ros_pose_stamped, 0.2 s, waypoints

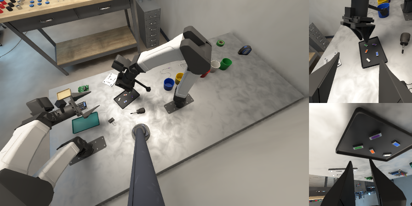R 284 -47 48, 31 45 -84, -83 56 -1, 32. L 233 137 161, 26 -90 -35, -88 -8 -47, 75. Camera -107 -28 622, 36 -19 -91, -47 -88 0
right_pose: {position: {x: 0.2843, y: -0.0473, z: 0.0480}, orientation: {x: -0.449, y: 0.848, z: 0.130, w: 0.251}}
right_gripper: {position: 0.0318}
left_pose: {position: {x: 0.2334, y: 0.1369, z: 0.1613}, orientation: {x: 0.505, y: -0.647, z: 0.531, w: 0.211}}
left_gripper: {position: 0.0750}

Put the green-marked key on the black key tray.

right_pose: {position: {x: 0.2781, y: -0.0547, z: 0.0773}, orientation: {x: -0.452, y: 0.847, z: 0.128, w: 0.247}}
left_pose: {position: {x: 0.2335, y: 0.1368, z: 0.1613}, orientation: {x: 0.505, y: -0.647, z: 0.531, w: 0.211}}
